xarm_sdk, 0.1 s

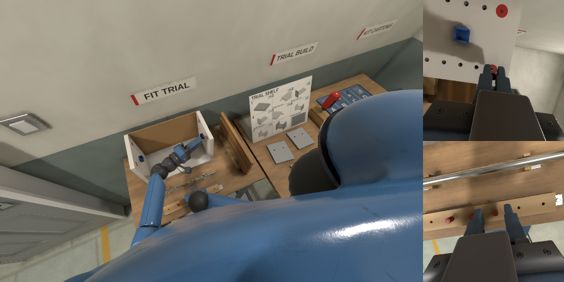R 283 -25 70, 35 0 -94, 0 -100 0, 36. L 475 -124 214, 34 -94 0, -1 0 100, 10. Base. Camera 91 -25 891, 46 -20 -86, -40 -92 0
right.set_servo_cartesian([282.8, -24.8, 70.3, 179.9, -20.2, 0.3])
right.set_gripper_position(325)
left.set_servo_cartesian([474.5, -124.0, 214.3, 89.8, -0.5, 20.0])
left.set_gripper_position(94)
base.move(0.0, 0.0, 0.0)

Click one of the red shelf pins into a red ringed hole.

right.set_servo_cartesian([282.9, -25.6, 70.2, 180.0, -20.2, 0.2])
left.set_servo_cartesian([474.9, -125.2, 214.3, 89.8, -0.5, 20.0])
left.set_gripper_position(0)
base.move(0.0, 0.1, 0.0)
